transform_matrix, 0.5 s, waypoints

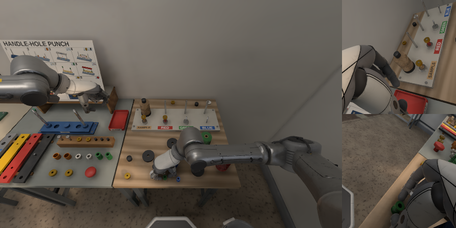R 341 27 8, -14 -2 -99, -17 99 0, 13, tips 16 30 122, 18 72 124, 7 47 80, -11 44 71. L 548 299 223, 0 0 -100, -70 71 0, 12, tips 16 -31 122, 18 -71 123, 7 -47 80, -11 -43 71. Base. Head 0 48. Camera 134 2 649, 67 0 -74, 0 -100 0
right matrix: -0.976 -0.171 -0.137 0.341 -0.170 0.985 -0.023 0.027 0.139 0.001 -0.990 0.008; gripper: 0.013; thumb: 0.016 0.030 0.122; index: 0.018 0.072 0.124; middle: 0.007 0.047 0.080; ring: -0.011 0.044 0.071
left matrix: -0.710 -0.704 -0.001 0.548 -0.704 0.710 -0.004 0.299 0.003 -0.003 -1.000 0.223; gripper: 0.012; thumb: 0.016 -0.031 0.122; index: 0.018 -0.071 0.123; middle: 0.007 -0.047 0.080; ring: -0.011 -0.043 0.071
base: 0.000 0.000 0.000
head: -0.002 0.837

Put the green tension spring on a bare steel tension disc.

right matrix: -0.977 -0.162 -0.136 0.341 -0.159 0.987 -0.028 0.027 0.139 -0.006 -0.990 0.007; gripper: 0.004; thumb: 0.018 0.036 0.123; index: 0.019 0.064 0.124; ring: -0.011 0.043 0.072
left matrix: -0.710 -0.704 -0.001 0.549 -0.704 0.710 -0.004 0.299 0.003 -0.002 -1.000 0.223; gripper: 0.013; index: 0.018 -0.072 0.124
base: 0.000 -0.001 0.000
